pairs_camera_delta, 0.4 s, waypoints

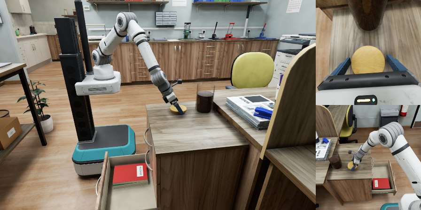R 125 18 1071, 54 72 43, 16 42 -89, 110. Camera 955, -1 -91 -41

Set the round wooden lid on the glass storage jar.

position x=+0 y=-1 z=-1 rotation rx=+0.0 ry=+0.0 rz=+0.0 grip=-24
